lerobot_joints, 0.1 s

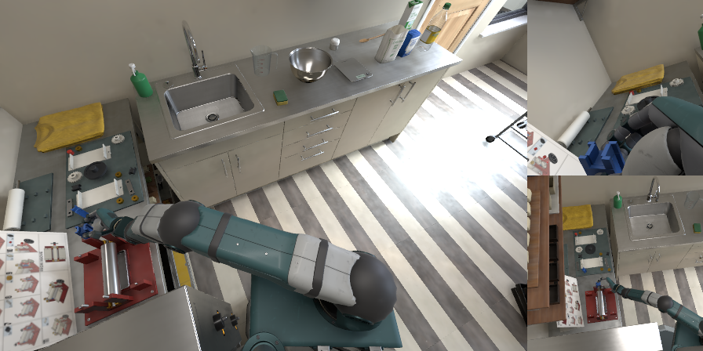R joints -73 80 63 -32 75, 261 783 206, -35 83 -43, 92 38 -1, 19, tips 16 28 124, 24 62 125, 6 63 125. Torso joints 884. Base. Camera 9 174 971, 53 1 -85, 1 -100 0
{"j1.pos": -73.0, "j2.pos": 79.7, "j3.pos": 62.6, "j4.pos": -31.9, "j5.pos": 74.7, "grip.pos": 20, "thumb_x.pos": 15.9, "thumb_y.pos": 28.3, "thumb_z.pos": 124.0, "index_x.pos": 23.9, "index_y.pos": 62.4, "index_z.pos": 124.9, "middle_x.pos": 5.8, "middle_y.pos": 62.5, "middle_z.pos": 124.7, "t1.pos": 883.8, "forward.pos": 0.0, "left.pos": 0.0, "turn_left.pos": 0.0}

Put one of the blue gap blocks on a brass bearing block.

{"j1.pos": -73.1, "j2.pos": 79.4, "j3.pos": 62.3, "j4.pos": -29.4, "j5.pos": 72.5, "grip.pos": 5, "thumb_x.pos": 16.3, "thumb_y.pos": 38.2, "thumb_z.pos": 121.2, "index_x.pos": 23.3, "index_y.pos": 58.0, "index_z.pos": 123.7, "middle_x.pos": 6.3, "middle_y.pos": 58.1, "middle_z.pos": 123.0, "t1.pos": 883.9, "forward.pos": 0.0, "left.pos": 0.0, "turn_left.pos": 0.0}
